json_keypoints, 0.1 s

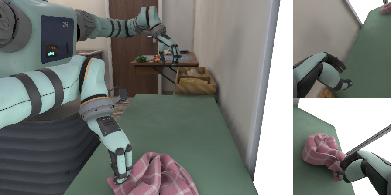R 379 -321 35, 1 -1 -100, 67 -74 1, 0, tips 12 35 103, 18 47 105, 3 48 104. L 438 214 172, 0 0 -100, -90 43 0, 29, tips 12 -18 104, 18 -60 105, 3 -60 105. Base. Camera 489 -668 297, -15 95 -29, 99 15 -1
{"right": {"points": [378.6, -320.1, 155.2, 372.5, -313.4, 35.1, 386.0, -328.2, 35.2], "thumb": [12.1, 35.0, 103.1], "index": [18.1, 47.3, 104.9], "middle": [3.5, 47.7, 104.3]}, "left": {"points": [438.2, 213.9, 292.4, 416.1, 224.2, 172.3, 460.6, 203.0, 172.4], "thumb": [12.2, -18.4, 104.5], "index": [17.9, -60.3, 105.4], "middle": [3.0, -60.2, 105.4]}, "base": [0.0, 0.0, 0.000]}

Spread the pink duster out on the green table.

{"right": {"points": [380.5, -317.5, 172.3, 373.5, -310.5, 52.3, 387.3, -325.0, 52.3], "thumb": [14.1, 46.4, 98.8], "index": [17.1, 37.3, 100.9], "middle": [3.6, 43.9, 103.0]}, "left": {"points": [438.1, 214.0, 292.2, 415.8, 224.4, 172.2, 460.6, 203.0, 172.3], "thumb": [12.4, -18.6, 104.5], "index": [17.8, -60.0, 105.3], "middle": [3.0, -60.3, 105.3]}, "base": [0.0, -0.1, 0.000]}
